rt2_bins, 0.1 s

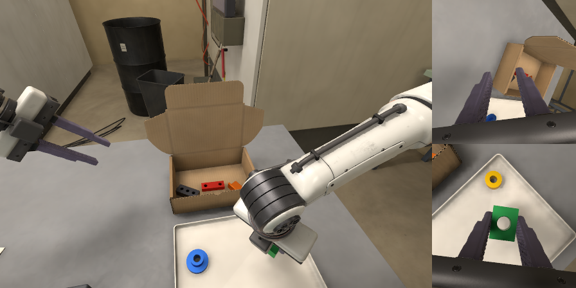R 344 -179 75, 21 -27 -94, -79 -62 1, 40. L 562 199 207, 25 -56 -79, 49 -63 60, 40. Base. Head -10 40. Camera 154 -15 534, 76 -13 -64, -17 -98 0

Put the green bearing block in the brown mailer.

0 141 130 138 128 130 144 196 128 128 128 128 128 128 175 128 128 128 128 128
